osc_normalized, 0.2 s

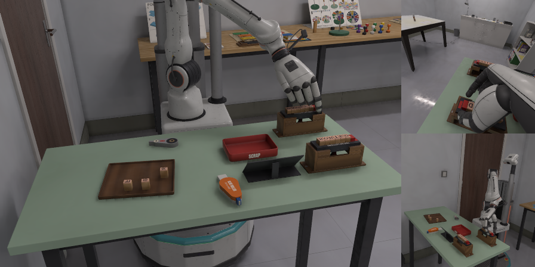R 398 432 99, -2 42 -91, 100 4 0, 25, tips 21 35 176, 21 100 177, 9 63 95, -14 58 85, -31 57 77. Camera 1561 -76 610, -89 8 -45, 11 99 -5

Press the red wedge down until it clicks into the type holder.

[0.000, 0.000, 0.000, 0.000, 0.000, 0.000, 0.63, 0.000, 0.000, 0.000, 0.002, -0.017, 0.003, -0.006, 0.005, 0.025, -0.006, 0.005, 0.025, -0.006, 0.005, -0.002]
